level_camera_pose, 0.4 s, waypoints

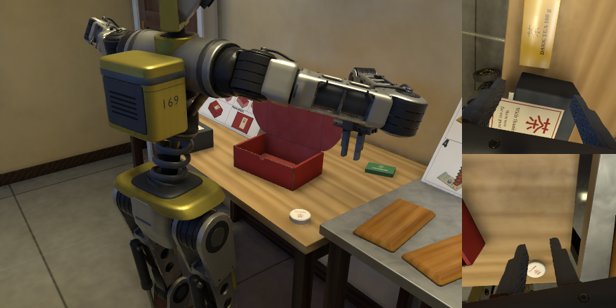R 329 503 1081, -7 99 -8, 72 0 -70, 29. L -210 546 1562, 0 100 -1, 84 0 55, 83. Base. Camera 1461, -1 42 91, 100 1 0
R582626520493599492572500430029 L447636640500600499584500555083 B500500500

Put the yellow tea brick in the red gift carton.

L440638646500600500578500563083
